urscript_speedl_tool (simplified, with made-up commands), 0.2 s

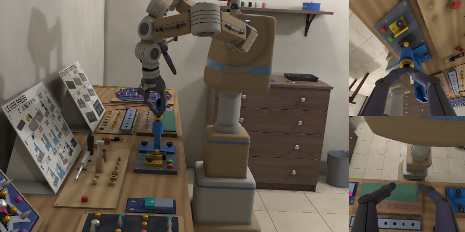R 13 282 1975, 51 86 3, 3 1 -100, 47, tips 0 -33 146, 0 32 146. L -40 374 1542, 17 94 30, -87 0 49, 0, tips 0 7 147, 0 -6 147. Base. Camera 562, 1 24 97, 100 -5 0

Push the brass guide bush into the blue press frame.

right: speedl(in_tool([0.000, 0.000, 0.000, 0.00, 0.00, 0.00]), a=5)
right: rq_move(158)
right: set_thumb([0.000, 0.000, 0.000])
right: set_index([0.000, 0.000, 0.000])
left: speedl(in_tool([0.004, 0.001, 0.015, 0.00, 0.00, 0.00]), a=5)
left: rq_move(255)
left: set_thumb([0.000, -0.076, -0.045])
left: set_index([0.000, 0.114, -0.073])
set_base([0.000, 0.000, 0.00])
